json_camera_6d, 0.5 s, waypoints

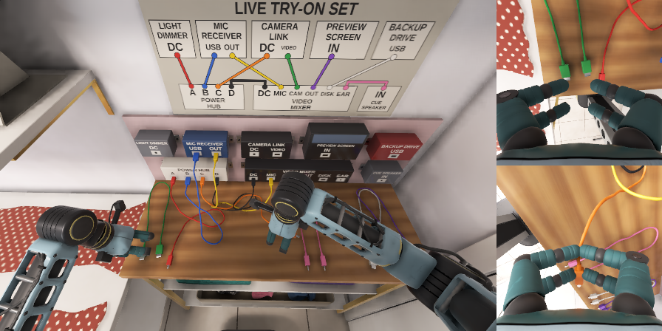R 92 182 589, 3 57 82, 40 -76 52, 0, tips 19 -5 109, 19 7 109, -19 11 108, -19 -12 108. L -301 225 586, 16 52 84, 99 -8 -14, 24, tips 19 21 110, 19 -20 109, -19 -20 109, -19 20 109. Base. Head 0 49. Camera 671, 0 -66 -75
{"right": {"position": [0.092, 0.182, 0.589], "rotation": [-0.918, -0.308, 0.250, 0.395, -0.759, 0.517], "gripper": 0.000, "thumb": [0.019, -0.005, 0.109], "index": [0.019, 0.007, 0.109], "middle": [-0.019, 0.011, 0.108], "ring": [-0.019, -0.012, 0.108]}, "left": {"position": [-0.301, 0.225, 0.586], "rotation": [0.005, -0.851, 0.524, 0.987, -0.079, -0.138], "gripper": 0.024, "thumb": [0.019, 0.021, 0.110], "index": [0.019, -0.020, 0.109], "middle": [-0.019, -0.020, 0.109], "ring": [-0.019, 0.020, 0.109]}, "base": [0.000, 0.000, 0.000], "head": [0.001, 0.848]}

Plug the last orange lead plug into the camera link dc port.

{"right": {"position": [0.047, 0.144, 0.564], "rotation": [-0.964, 0.251, -0.087, -0.263, -0.859, 0.439], "gripper": 0.000, "thumb": [0.019, 0.005, 0.100], "index": [0.019, -0.009, 0.095], "middle": [-0.019, -0.003, 0.097], "ring": [-0.019, 0.002, 0.097]}, "left": {"position": [-0.302, 0.226, 0.585], "rotation": [0.005, -0.851, 0.524, 0.987, -0.079, -0.138], "gripper": 0.024, "thumb": [0.019, 0.021, 0.109], "index": [0.019, -0.020, 0.109], "middle": [-0.019, -0.020, 0.109], "ring": [-0.019, 0.020, 0.109]}, "base": [0.000, 0.000, 0.000], "head": [0.001, 0.848]}
